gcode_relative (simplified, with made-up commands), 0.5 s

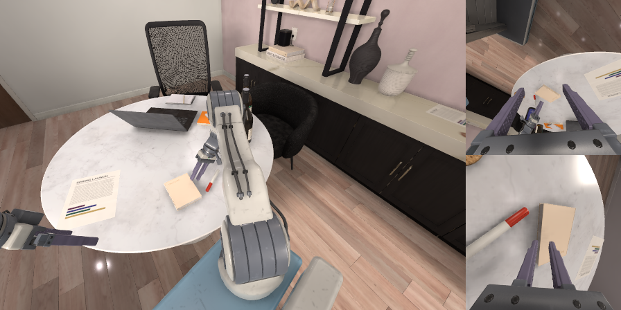R 722 -359 50, 14 55 -82, 20 80 57, 22. L 612 46 282, 2 -42 -91, 87 45 -19, 80. Camera 216 -61 731, 49 -53 -69, -74 -67 0

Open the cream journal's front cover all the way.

T1 G91 G1 X0.5 Y4.7 Z-8.5
